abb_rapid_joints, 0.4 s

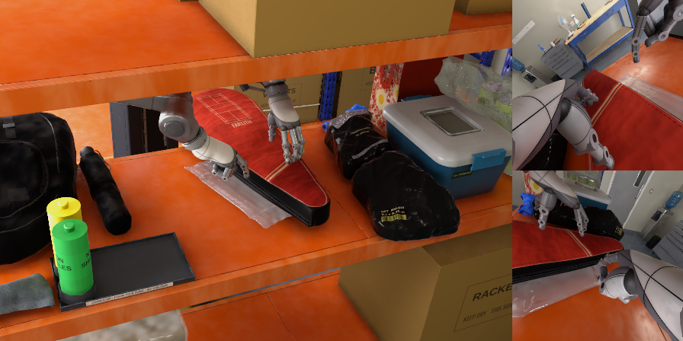R joints 75 84 -75 114 108 -45 6, 600 -296 119, -20 18 -96, 78 62 -4, 0, tips 27 85 102, 31 119 131, 6 43 71, -11 40 63. L joints 94 36 -90 115 52 -69 92, 610 -74 118, 1 0 -100, -95 31 -1, 104, tips 9 11 133, 25 -111 135, 7 -112 136, -11 -114 131. Torso joints 686. Base. Camera 1604 -1269 1064, -56 62 -55, 72 69 5
T_ROB_R: MoveAbsJ [74.7,84.3,-75.5,113.6,108.5,-44.6,6.1], vmax, fine, tool0;
T_ROB_R: g_MoveTo 0.0;
T_ROB_R: Set_thumb [27.2,85.3,102.1];
T_ROB_R: Set_index [31.1,118.7,130.6];
T_ROB_R: Set_middle [5.6,43.4,70.8];
T_ROB_R: Set_ring [-10.5,40.4,63.0];
T_ROB_L: MoveAbsJ [94.2,35.9,-89.7,115.2,52.3,-69.5,92.2], vmax, fine, tool0;
T_ROB_L: g_MoveTo 103.7;
T_ROB_L: Set_thumb [8.7,10.6,132.6];
T_ROB_L: Set_index [24.8,-111.4,135.2];
T_ROB_L: Set_middle [6.6,-112.4,135.5];
T_ROB_L: Set_ring [-11.1,-113.7,130.8];
Set_torso [686.2];
Set_base [0.0,0.0,0.0];

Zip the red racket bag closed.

T_ROB_R: MoveAbsJ [77.2,85.4,-77.1,117.4,109.3,-49.8,24.1], vmax, fine, tool0;
T_ROB_R: Set_thumb [27.5,85.6,103.1];
T_ROB_R: Set_index [31.0,119.5,130.9];
T_ROB_R: Set_middle [6.0,43.1,69.8];
T_ROB_R: Set_ring [-10.5,40.5,63.0];
T_ROB_L: MoveAbsJ [94.2,35.8,-89.6,115.7,52.7,-69.9,92.4], vmax, fine, tool0;
T_ROB_L: Set_thumb [9.1,10.3,132.6];
T_ROB_L: Set_index [24.9,-112.4,134.8];
T_ROB_L: Set_middle [6.6,-112.5,135.5];
T_ROB_L: Set_ring [-11.0,-113.1,131.2];
